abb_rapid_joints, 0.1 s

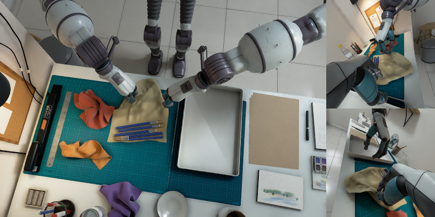R joints 38 41 -40 112 51 -63 -8, 589 -109 84, 0 0 -100, 61 79 0, 0, tips 22 51 151, 29 70 154, 6 69 153. L joints 79 53 -91 111 67 -38 8, 584 97 106, -7 -5 -100, -57 82 0, 51, tips 22 -22 154, 30 -93 154, 6 -94 154. Torso joints 529. Base. Camera 924 78 1038, -29 -3 -96, -14 99 1
T_ROB_R: MoveAbsJ [38.2,40.9,-40.3,112.0,51.1,-63.1,-8.1], vmax, fine, tool0;
T_ROB_R: g_MoveTo 0.0;
T_ROB_R: Set_thumb [21.8,51.1,151.4];
T_ROB_R: Set_index [29.4,69.9,154.1];
T_ROB_R: Set_middle [5.9,68.6,152.8];
T_ROB_L: MoveAbsJ [79.0,52.9,-91.0,111.2,66.9,-38.3,7.8], vmax, fine, tool0;
T_ROB_L: g_MoveTo 50.7;
T_ROB_L: Set_thumb [21.6,-22.3,153.5];
T_ROB_L: Set_index [29.8,-93.1,154.5];
T_ROB_L: Set_middle [5.8,-93.8,154.5];
Set_torso [529.0];
Set_base [0.0,0.0,0.0];

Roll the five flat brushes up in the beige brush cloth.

T_ROB_R: MoveAbsJ [34.4,41.6,-38.0,115.4,45.3,-62.5,0.2], vmax, fine, tool0;
T_ROB_R: Set_thumb [22.3,56.9,149.4];
T_ROB_R: Set_index [29.2,63.5,151.9];
T_ROB_R: Set_middle [5.9,68.3,152.6];
T_ROB_L: MoveAbsJ [79.0,52.9,-91.0,111.2,66.8,-38.3,7.8], vmax, fine, tool0;
T_ROB_L: g_MoveTo 50.5;
T_ROB_L: Set_thumb [21.5,-22.6,153.5];
T_ROB_L: Set_index [29.8,-93.8,154.9];
T_ROB_L: Set_middle [5.8,-93.7,154.5];
Set_base [0.1,0.2,0.0];
